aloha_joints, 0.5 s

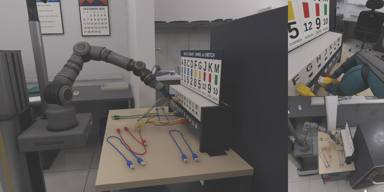R joints -64 40 -72 103 -7 27 116, 589 -41 168, 65 3 -76, 4 -100 0, 4, tips 12 27 105, 13 49 106, 5 38 53. Torso joints 481. Base. Camera 352 -933 394, 12 97 -23, 99 -13 -3
[-1.111, 0.705, -1.252, 1.800, -0.121, 0.477, 2.031, 0.05, 0.012, 0.027, 0.105, 0.013, 0.049, 0.106, 0.005, 0.038, 0.053, 0.481, 0.000, 0.000, 0.000]

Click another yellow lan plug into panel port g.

[-0.996, 0.806, -1.173, 1.705, -0.069, 0.497, 2.067, 0.00, 0.014, 0.043, 0.100, 0.016, 0.033, 0.100, 0.005, 0.038, 0.053, 0.481, 0.000, 0.000, 0.000]
